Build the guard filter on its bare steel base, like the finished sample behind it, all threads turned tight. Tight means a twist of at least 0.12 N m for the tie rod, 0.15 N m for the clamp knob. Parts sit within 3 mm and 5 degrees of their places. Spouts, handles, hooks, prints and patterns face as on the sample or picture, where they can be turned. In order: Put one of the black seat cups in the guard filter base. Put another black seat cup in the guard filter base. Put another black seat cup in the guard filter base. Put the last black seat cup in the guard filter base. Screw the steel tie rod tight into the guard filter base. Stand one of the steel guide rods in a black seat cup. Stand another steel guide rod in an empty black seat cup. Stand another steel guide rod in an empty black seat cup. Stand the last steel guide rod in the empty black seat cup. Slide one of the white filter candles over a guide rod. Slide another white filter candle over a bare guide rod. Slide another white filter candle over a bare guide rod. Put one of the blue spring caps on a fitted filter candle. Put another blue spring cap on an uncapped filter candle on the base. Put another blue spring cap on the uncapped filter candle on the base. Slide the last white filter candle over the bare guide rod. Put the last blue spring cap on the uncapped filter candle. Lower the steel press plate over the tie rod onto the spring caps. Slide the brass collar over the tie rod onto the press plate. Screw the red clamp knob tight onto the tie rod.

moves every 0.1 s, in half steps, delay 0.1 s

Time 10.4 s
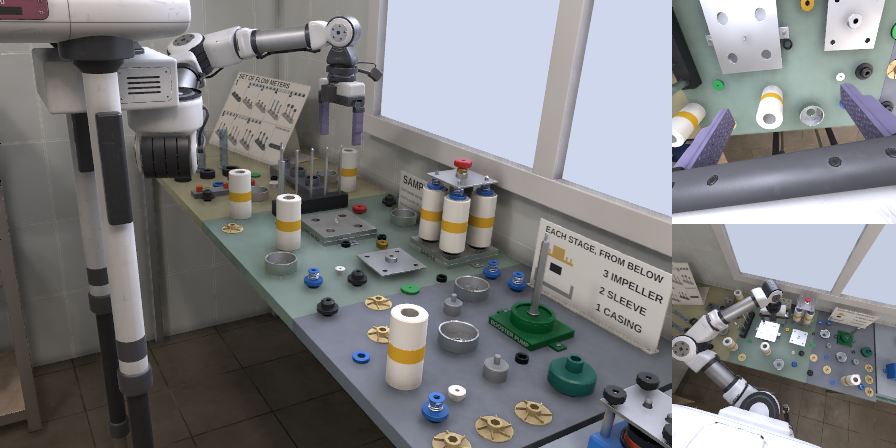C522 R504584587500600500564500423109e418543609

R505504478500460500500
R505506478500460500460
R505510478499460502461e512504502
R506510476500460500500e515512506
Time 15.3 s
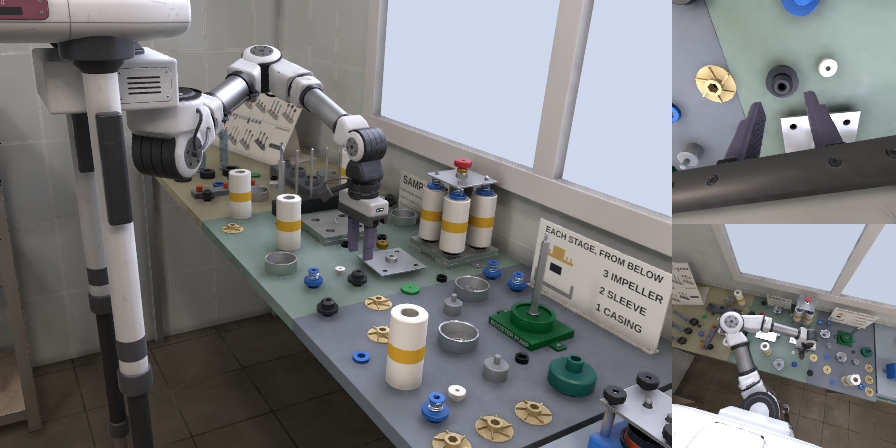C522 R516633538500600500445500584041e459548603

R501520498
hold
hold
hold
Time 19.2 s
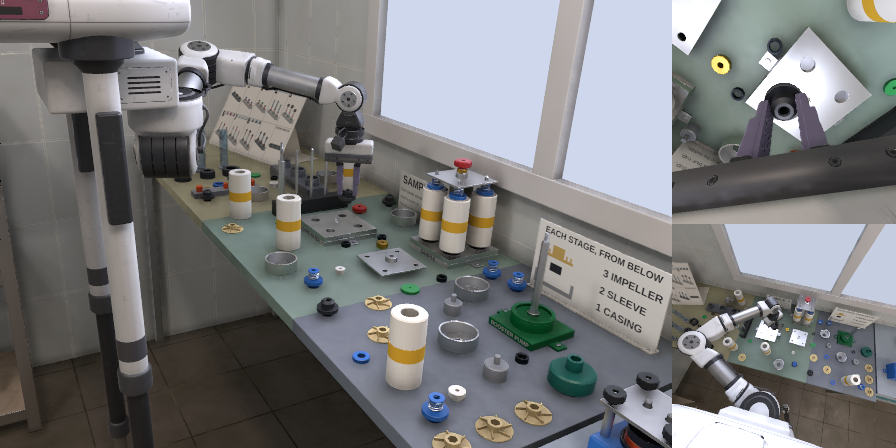C522 R509621603500600500400501506025e420548611

R493518595502462501500
R494524590502464501500
R493530578500470500500e498528508
R494536561500476500500
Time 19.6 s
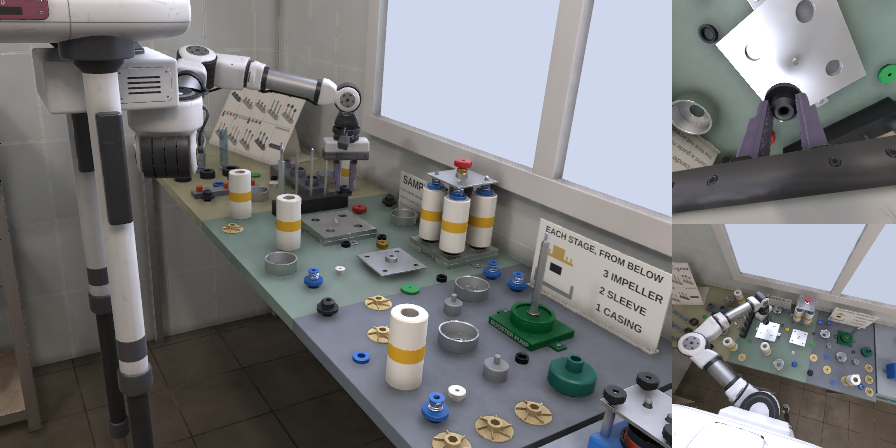C522 R508625621500600500402500482025e419552612

R497536535500486500500
R500532512
R502518501
hold
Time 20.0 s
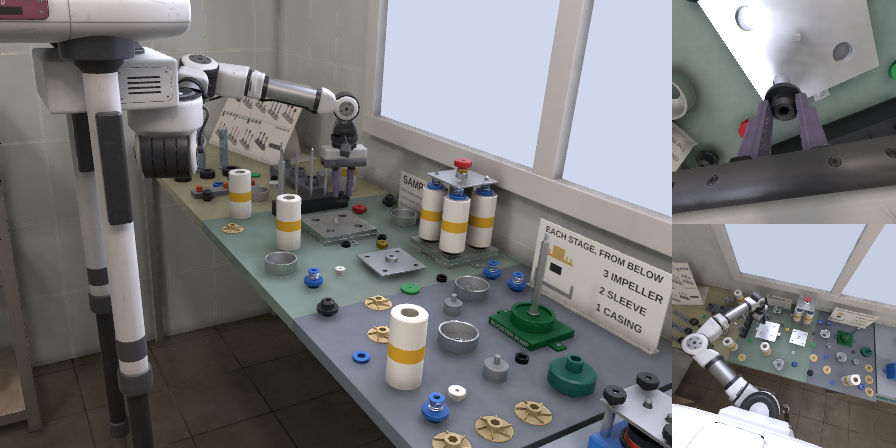C522 R508631625500600499403500476025e420556613

R500500500
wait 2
R502520497
R504540493
R504544493
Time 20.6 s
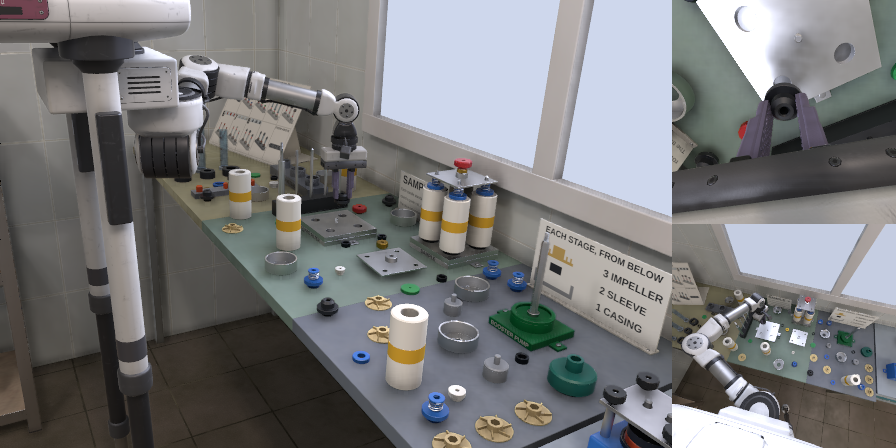C522 R508634625500600499403500476025e421558613

R502530497
R500520500
R499516502
R500512500
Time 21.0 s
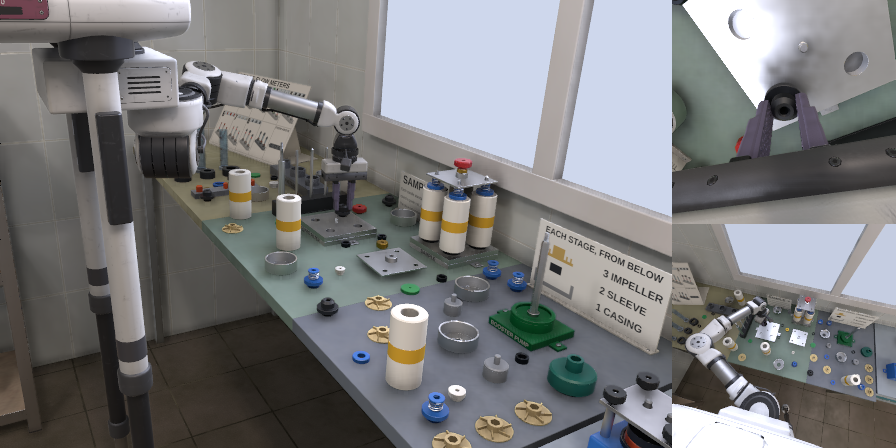C522 R508640624500600499403500476025e421560614

hold
hold
hold
R500500500500500500512
hold
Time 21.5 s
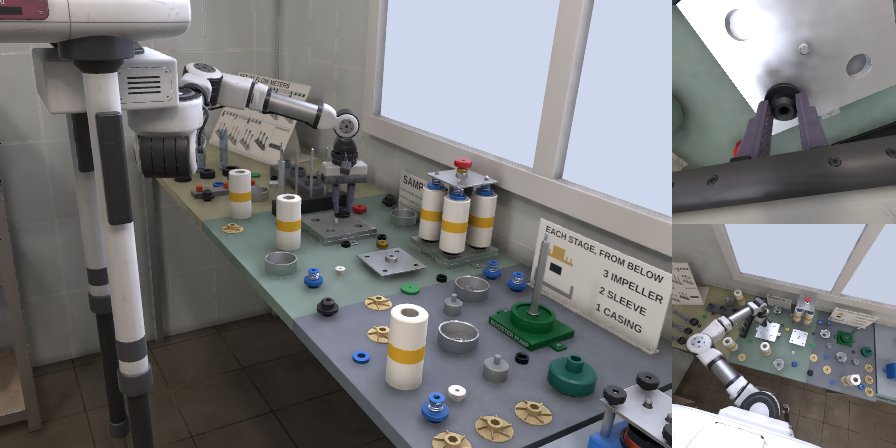C522 R508641624500600500403500476025e421560614

hold
hold
hold
hold
R500488500
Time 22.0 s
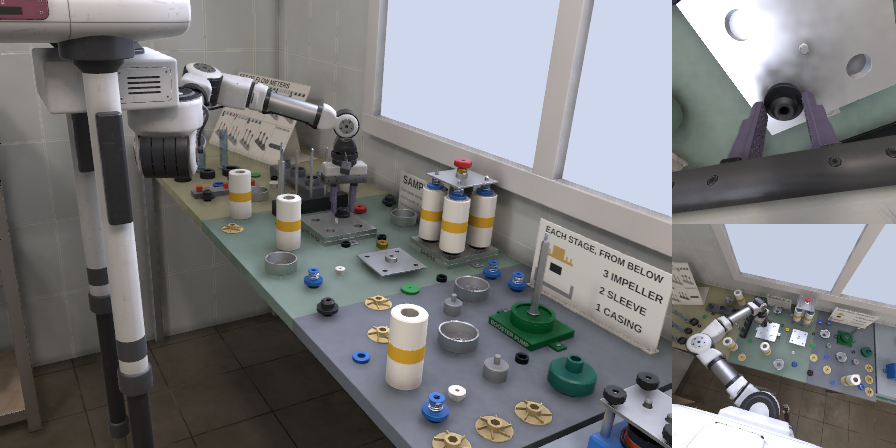C522 R508641624500600500403500476037e421560614

R500476500
R499464502
R501458503500498500504
R509450512497490498500
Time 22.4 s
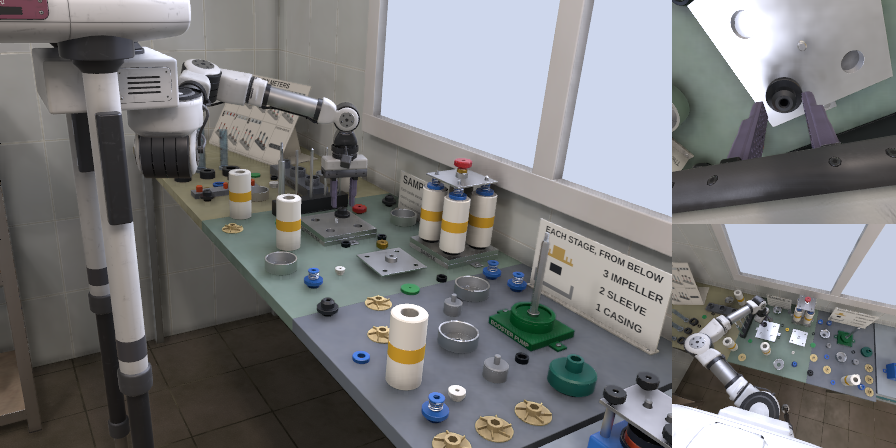C522 R508635624500600500403500476037e421557613

R520446525493480496500
R529452539489470496500
R535460544487464495500
R537470545487462495500
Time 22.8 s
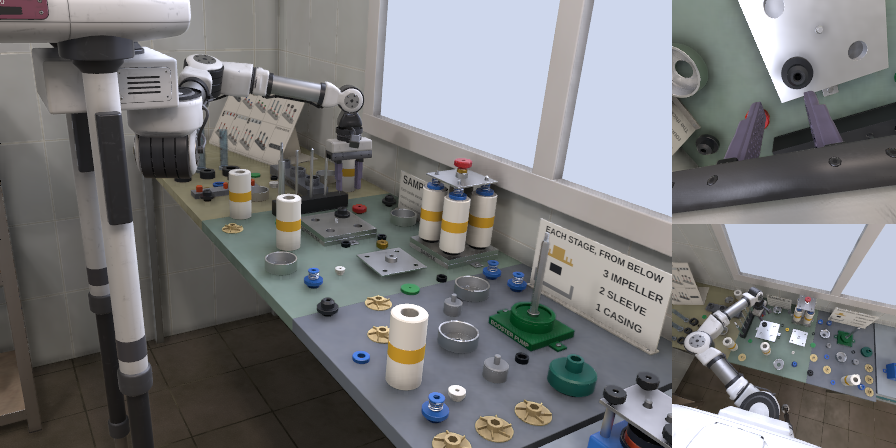C522 R513625631503600493409500458041e425556613

R537476545488464493500
R536482547489464491500
R536486547489462491500
R536488547490462490500
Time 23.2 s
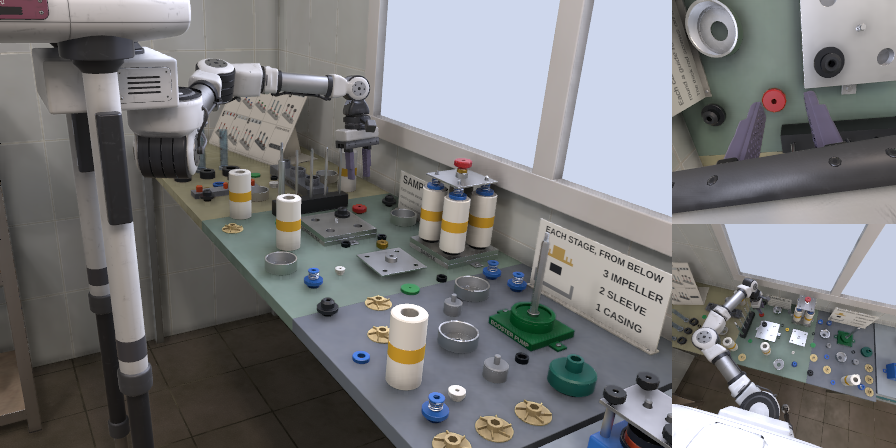C522 R521621640511598486423500436041e431558613

R537490545490464490500
R536494547492464489500
R536496547492464489500
R536500547493462487500
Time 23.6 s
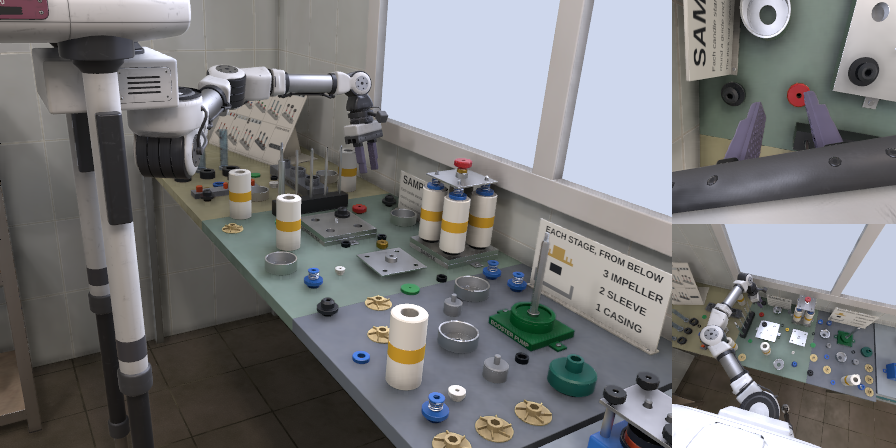C522 R528619650522596484442500419041e437562613

R537502545493462487500
R537506545493462487500
R536512547494464485500
R536524547496464486500
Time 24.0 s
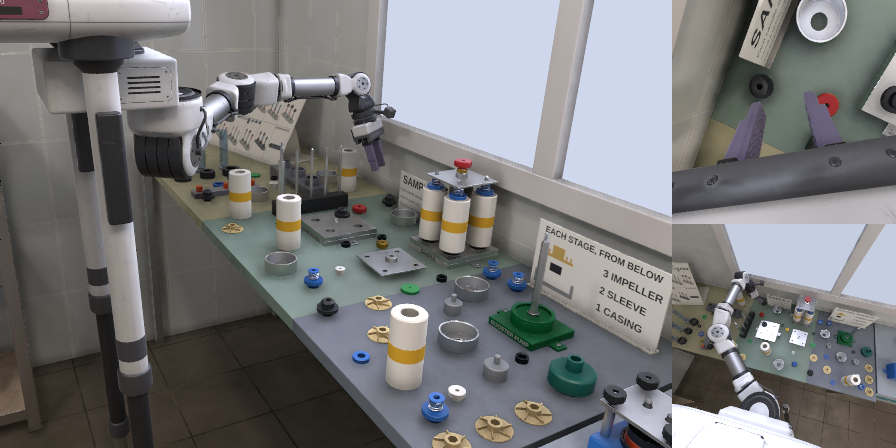C522 R535621659534593487465500406041e443566612

R533536543498466487500
R522554526498478492500
R508566511500490496500
R501560503
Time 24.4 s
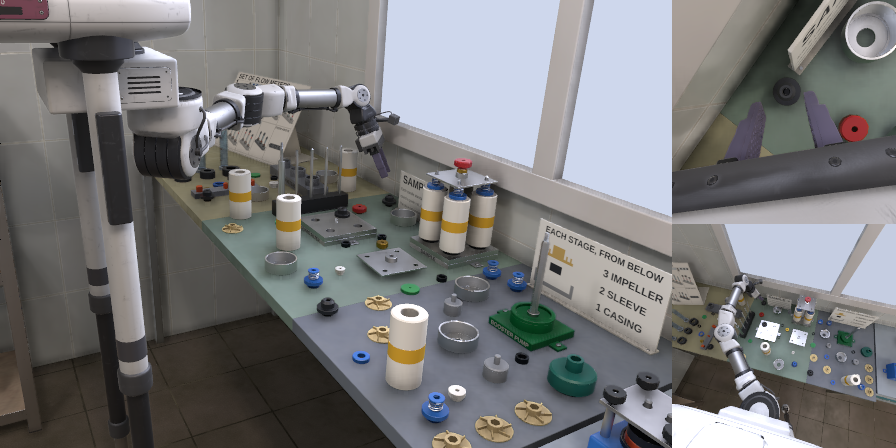C522 R540630665541591491480500402041e446572612

R499544502
R500522500
hold
hold
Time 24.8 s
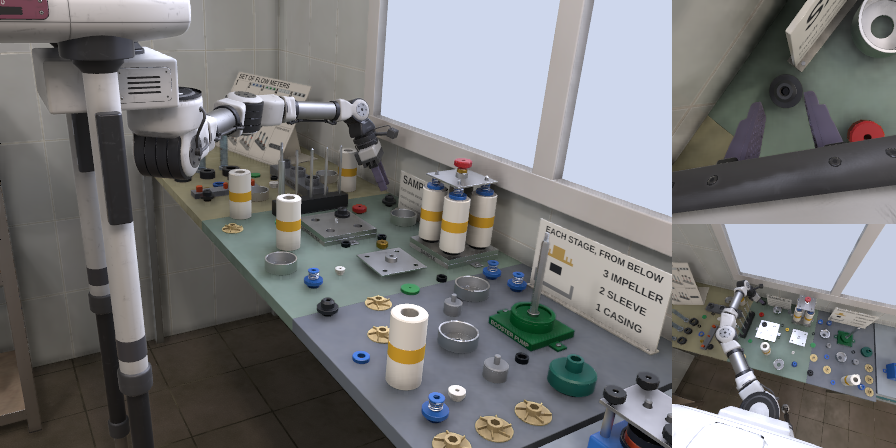C522 R540636665542591492480500402041e446575612

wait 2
R506514497
R515528494
R519538495
R515534497
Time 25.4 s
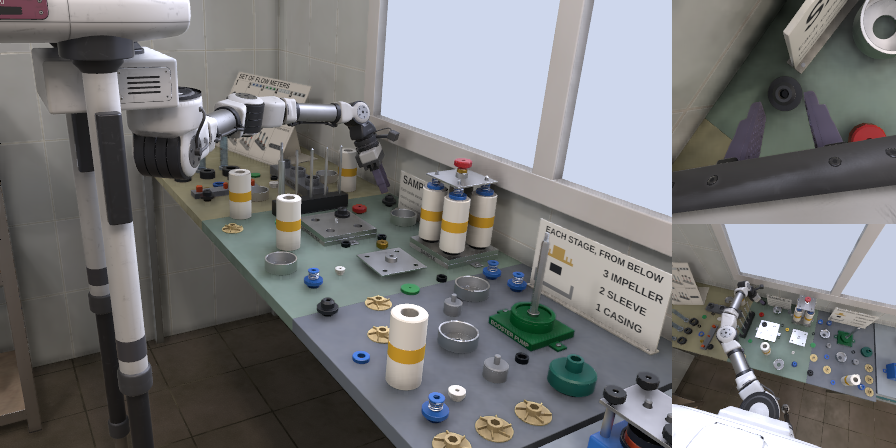C522 R542640664542591492480500402041e448578612

R508522498
hold
R502500501
R502500501500500500481
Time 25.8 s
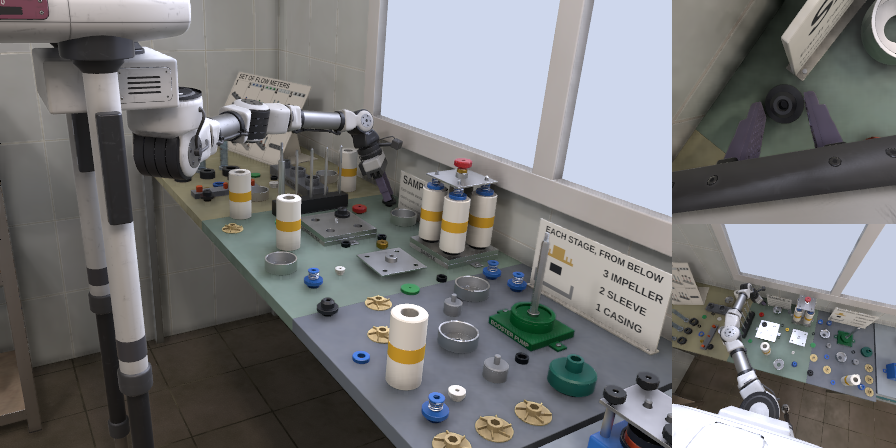C522 R543643664542591492480500402041e450579611

hold
hold
hold
hold
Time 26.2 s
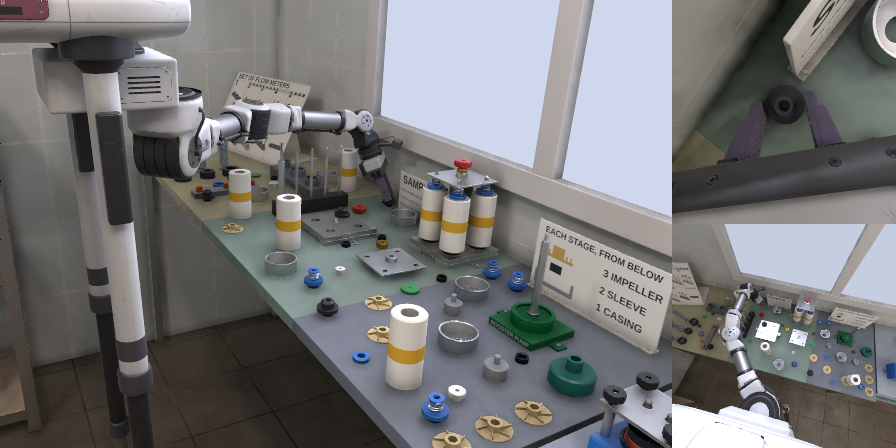C522 R543643664542591492480500402034e450579611

hold
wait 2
R496486500
R490470501
R481454505
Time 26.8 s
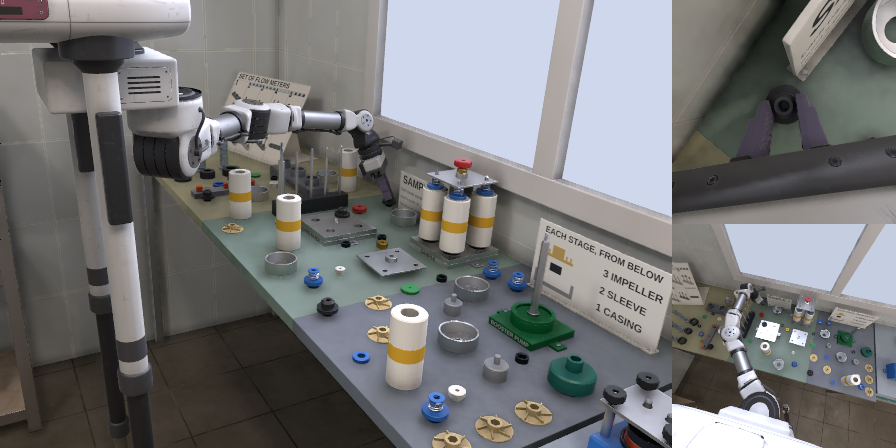C522 R543642664542591492480500402025e449578611

R475448504
R472440505
R475432500500502500500
R476428482500510500500
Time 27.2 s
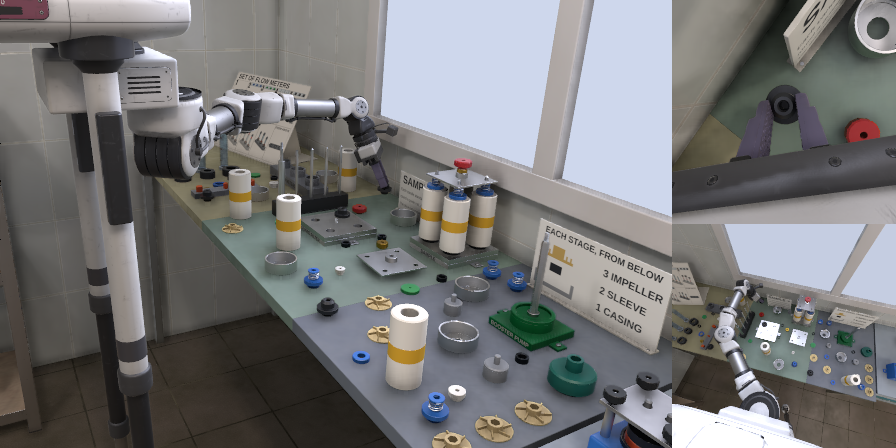C522 R538631665542591492480500402025e443571613

R472430459500518500500
R466440438500528500500
R459454422497534501500
R455468416497538501500
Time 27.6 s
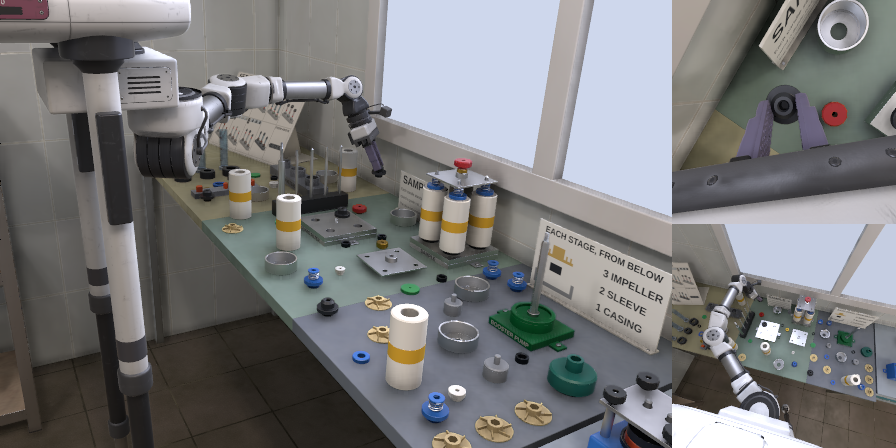C522 R532618656540591487467501406025e431564614

R453478415499538502500
R453484415500538500500
R454490413498540499500
R453494415498540499500e453504499
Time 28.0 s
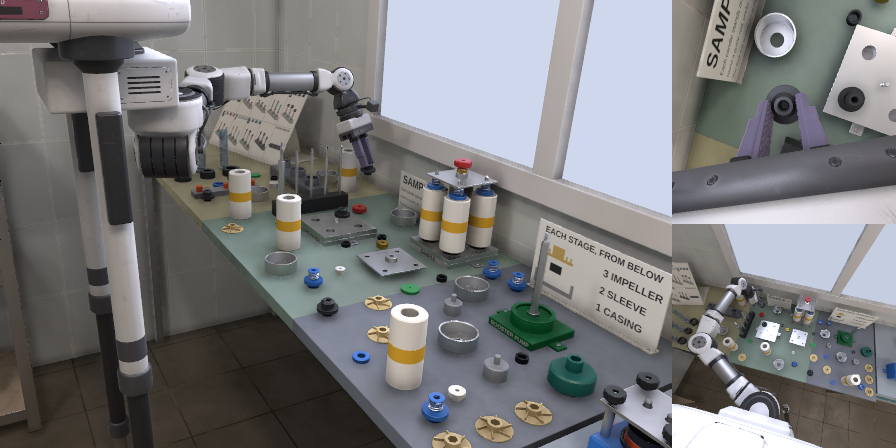C522 R523614639535591477444501417025e419561614

R455498416499538502500e454510497
R453502415499538502500e456508496
R454508413499538502500
R456516414498540499500
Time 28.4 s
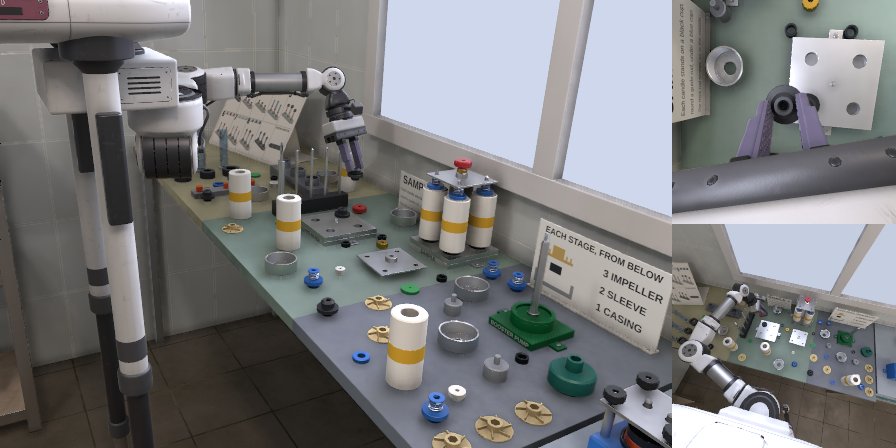C522 R513613622527591469424500435025e410562613

R456522414498538499500
R454534417498538499500
R457544421499536502500
R466554438499528502500
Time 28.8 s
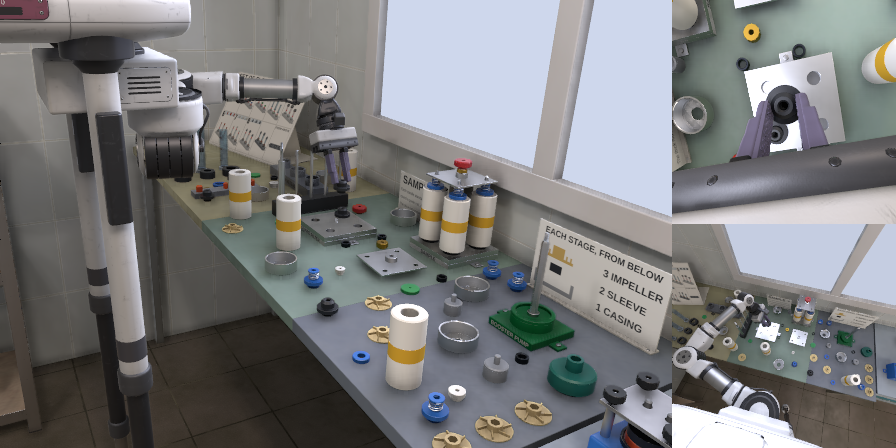C522 R504619605519591462410501457025e404565612

R478556458500520500500
R488548480500510500500
R496536491
R501520498
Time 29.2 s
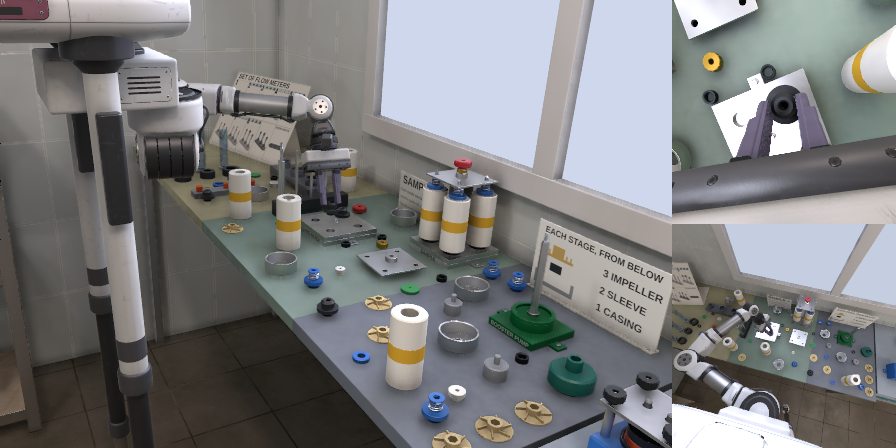C522 R500629597514591460405500468025e402569612

hold
hold
R499500502
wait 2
R500522500
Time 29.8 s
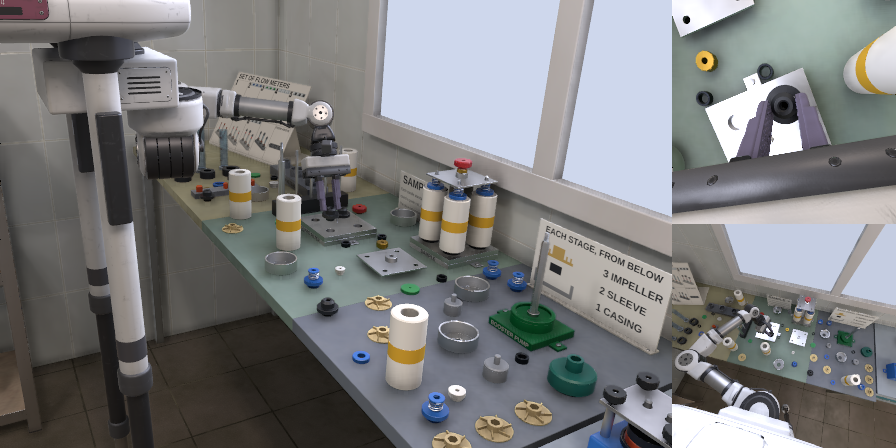C522 R500630597514591460405500468025e402570613

R502540501
R502544501
R502530501
R498522499
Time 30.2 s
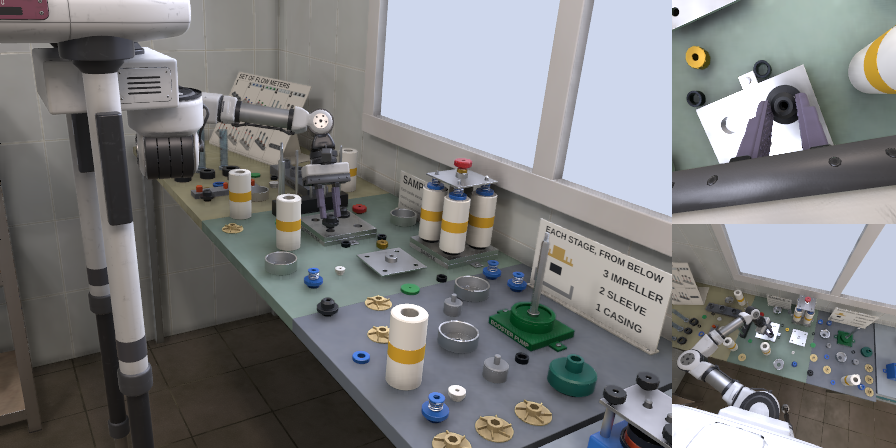C522 R500637597514591460405500468025e403573613

R498516499
R500510500
hold
hold
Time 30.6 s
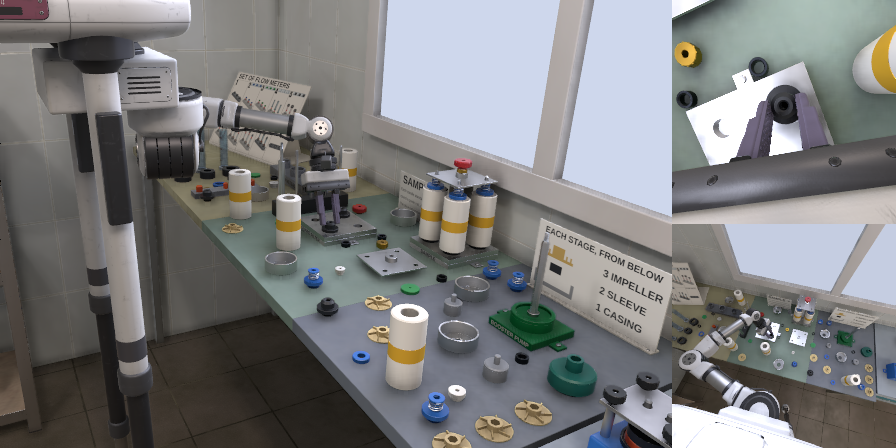C522 R500640597514591460405500468025e403574613

hold
R500500500500500500511
hold
hold
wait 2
